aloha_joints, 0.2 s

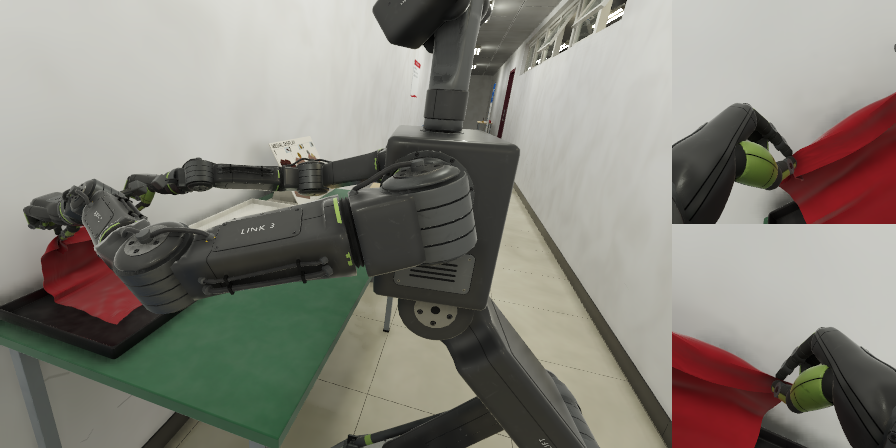R joints 70 23 -67 67 11 -45 69, 762 -137 935, 55 9 -83, 83 -11 54, 0, tips 16 39 123, 16 54 124, 7 45 63, -10 43 56, -22 42 51. L joints 73 13 -68 54 26 -32 51, 774 47 934, 50 -22 -84, -84 11 -53, 0, tips 16 -39 123, 17 -54 124, 7 -45 63, -10 -43 56, -22 -42 51. Torso joints 359. Base. Camera 71 618 1235, 18 -93 -33, -98 -21 6
[1.268, 0.232, -1.180, 0.937, 0.452, -0.562, 0.886, 0.00, 0.016, -0.039, 0.123, 0.017, -0.054, 0.124, 0.007, -0.045, 0.063, -0.010, -0.043, 0.056, -0.022, -0.042, 0.051, 1.221, 0.401, -1.176, 1.161, 0.199, -0.789, 1.203, 0.00, 0.016, 0.039, 0.123, 0.016, 0.054, 0.124, 0.007, 0.045, 0.063, -0.010, 0.043, 0.056, -0.022, 0.042, 0.051, 0.359, 0.000, 0.000, 0.000]

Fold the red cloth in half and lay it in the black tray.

[1.240, 0.303, -1.180, 1.092, 0.468, -0.665, 0.909, 0.00, 0.016, -0.045, 0.121, 0.018, -0.048, 0.122, 0.007, -0.045, 0.063, -0.010, -0.043, 0.056, -0.022, -0.042, 0.051, 1.215, 0.447, -1.205, 1.279, 0.248, -0.878, 1.219, 0.00, 0.016, 0.047, 0.120, 0.017, 0.046, 0.121, 0.007, 0.045, 0.063, -0.011, 0.043, 0.056, -0.022, 0.042, 0.052, 0.358, 0.000, 0.000, 0.000]
